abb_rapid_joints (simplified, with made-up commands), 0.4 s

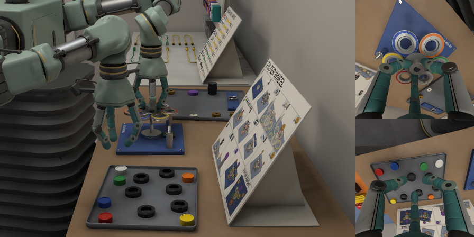R joints 89 64 -77 119 -129 125 131, 412 -330 132, 0 0 -100, 50 87 0, 37, tips 0 -27 146, 23 13 147, -23 13 147. L joints 104 14 -101 108 -108 96 -130, 415 5 107, -1 3 -100, -98 22 1, 24, tips 0 23 146, 14 -8 145, -18 -11 146. Torso joints 337. Base. Camera 753 -1381 573, -17 93 -33, 98 19 1
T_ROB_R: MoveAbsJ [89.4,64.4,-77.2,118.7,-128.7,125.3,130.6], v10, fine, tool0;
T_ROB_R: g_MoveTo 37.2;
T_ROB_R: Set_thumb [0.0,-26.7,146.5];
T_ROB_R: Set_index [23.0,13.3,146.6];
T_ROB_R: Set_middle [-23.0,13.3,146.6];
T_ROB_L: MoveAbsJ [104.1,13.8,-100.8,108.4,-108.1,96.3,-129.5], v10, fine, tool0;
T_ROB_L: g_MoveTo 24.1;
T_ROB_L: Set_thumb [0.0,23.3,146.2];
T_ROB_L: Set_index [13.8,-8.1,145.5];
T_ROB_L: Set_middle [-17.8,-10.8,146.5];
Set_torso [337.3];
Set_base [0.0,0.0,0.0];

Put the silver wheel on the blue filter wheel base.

T_ROB_R: Set_thumb [0.0,-26.0,146.9];
T_ROB_R: Set_index [22.7,13.7,147.1];
T_ROB_R: Set_middle [-22.7,13.7,147.1];
T_ROB_L: MoveAbsJ [103.0,13.5,-101.7,108.3,-109.1,95.4,-128.9], v30, fine, tool0;
T_ROB_L: g_MoveTo 9.3;
T_ROB_L: Set_thumb [0.0,1.5,135.4];
T_ROB_L: Set_index [-7.2,5.9,131.5];
T_ROB_L: Set_middle [7.2,9.2,128.5];
Set_base [0.2,0.0,0.0];
